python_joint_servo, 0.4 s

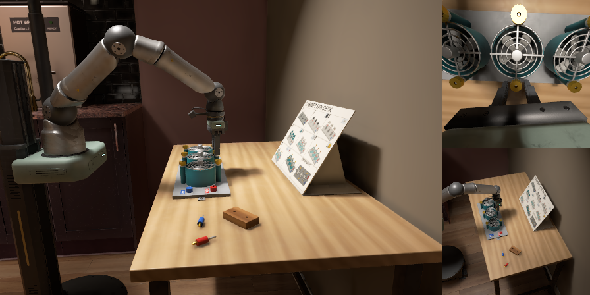R joints 31 50 44 89 -39 57 -163, 618 -29 94, 0 -1 -100, -13 99 -1, 33. Torso joints 532. Camera 559 -1179 374, 7 97 -23, 100 -7 -2
arm.servo_j([0.540, 0.865, 0.760, 1.556, -0.683, 1.000, -2.843])
arm.gripper.move(0.033)
torso.move(0.532)

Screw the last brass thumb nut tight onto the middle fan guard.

arm.servo_j([0.562, 0.881, 0.796, 1.556, -0.712, 1.014, -3.004])
